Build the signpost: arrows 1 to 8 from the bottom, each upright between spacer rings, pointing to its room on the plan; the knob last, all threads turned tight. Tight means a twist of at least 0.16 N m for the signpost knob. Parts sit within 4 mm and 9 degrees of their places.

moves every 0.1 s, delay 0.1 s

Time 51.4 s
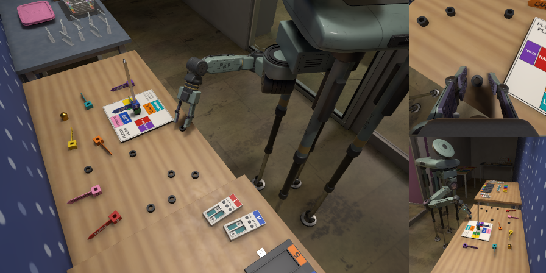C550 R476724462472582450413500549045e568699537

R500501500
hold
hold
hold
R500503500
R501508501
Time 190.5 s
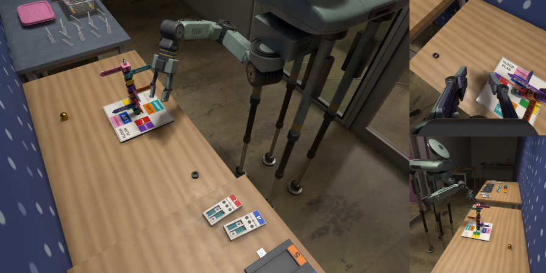C550 R458684455477582448408500540045e524669553

R526528459500480500500e479518487
R525528459500480500500e477517486
R525529458500479500500e474516483
R524528459500480500500e473515480
R525529458500479499500e470515476
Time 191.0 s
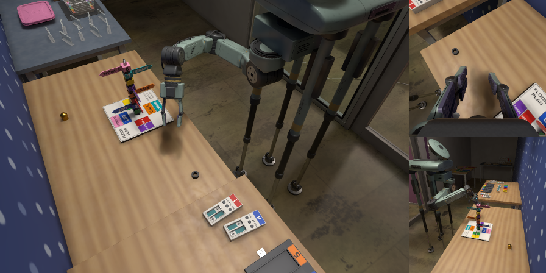C550 R470699434497582443400499504045e513678546

R525529460500480499500e471514474
R526530460500480500500e472515472
R525529460499480500500e472514469
R524528461499481500500
R521525466500484500500
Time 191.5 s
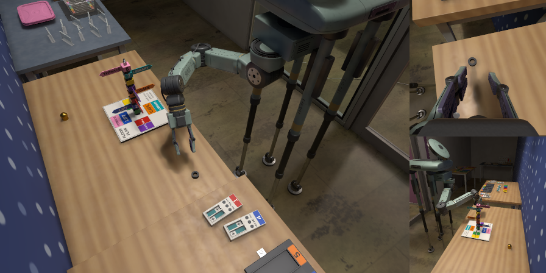C550 R483714412519582446405500468045e497685532

R518521472500486500500
R514517478500489500500
R510513485500493500500
R506509490500496501500
R503505495
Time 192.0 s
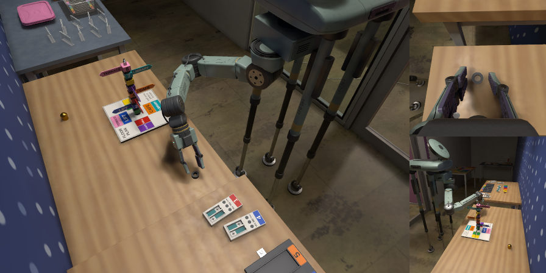C550 R491724400529582451414500449045e488691518

R502502498499499500500
R501501499
hold
hold
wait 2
R500503501
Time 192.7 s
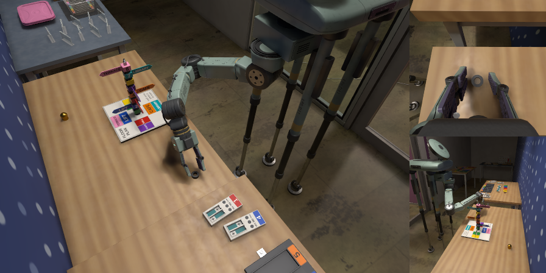C550 R491725399530582450414500449045e488692517

R500507501
R500512501e502501501
R500515500500500500476e502502501
R500512500e502503500
Re501503499
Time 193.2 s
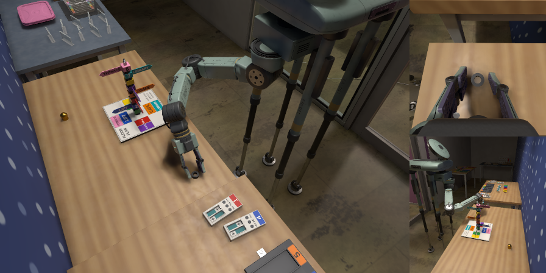C550 R491730400530582451414500449043e489693518

hold
hold
hold
hold
hold
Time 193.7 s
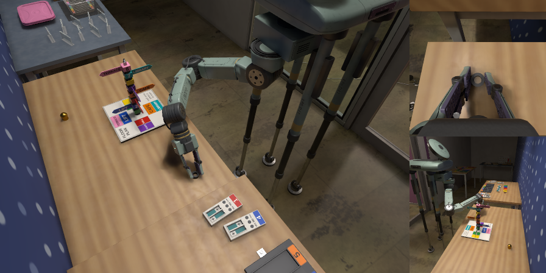C550 R491730400530582451414500449029e489693518

R500495500500500500490
R500488500
R500476500
R500465499
R501453499500499500500e488475495
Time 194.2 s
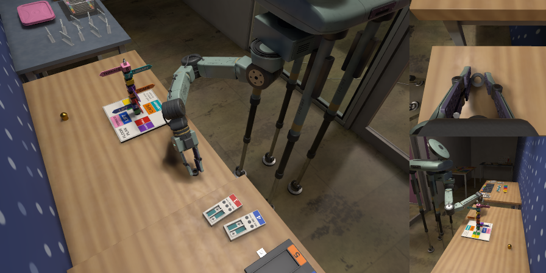C550 R491723400529582451414500449028e488691518

R503445498500498500500e486470493
R507442497500496500500e485469490
R510442497500495499500e486469488
R513441499500493499500e486469484
R516441500500491499500e487470483
